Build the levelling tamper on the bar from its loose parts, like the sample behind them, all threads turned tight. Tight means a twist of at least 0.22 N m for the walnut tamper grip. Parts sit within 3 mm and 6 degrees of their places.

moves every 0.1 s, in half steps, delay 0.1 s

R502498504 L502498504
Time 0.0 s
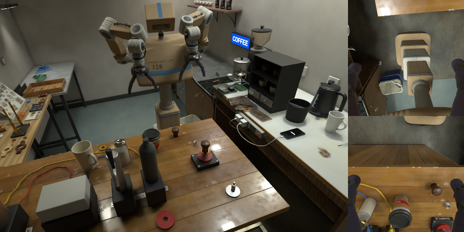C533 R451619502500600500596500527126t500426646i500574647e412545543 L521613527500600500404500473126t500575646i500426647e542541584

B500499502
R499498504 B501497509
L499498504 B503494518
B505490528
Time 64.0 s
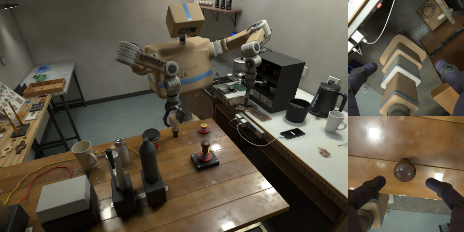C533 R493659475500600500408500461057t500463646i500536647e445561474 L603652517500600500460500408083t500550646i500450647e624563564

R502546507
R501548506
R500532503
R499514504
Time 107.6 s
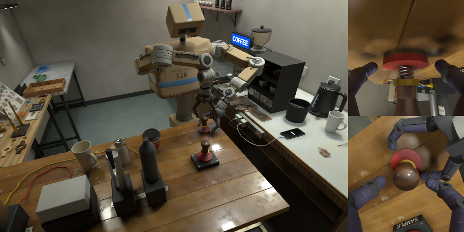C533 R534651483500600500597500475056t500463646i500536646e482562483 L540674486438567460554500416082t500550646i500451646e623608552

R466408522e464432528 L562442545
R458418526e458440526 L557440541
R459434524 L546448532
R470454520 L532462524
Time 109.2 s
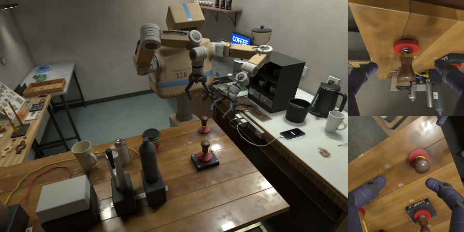C533 R525629489499600500597501475056t500463646i500536646e471548488 L556659497437567460554500416082t500550646i500451646e635598566

hold
hold
hold
hold
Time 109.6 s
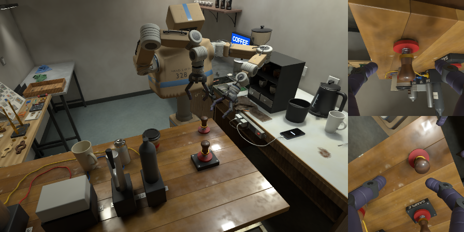C533 R525629489499600500597501475056t500463646i500536646e471548488 L556659497437567460554500416082t500550646i500451646e635598566

done
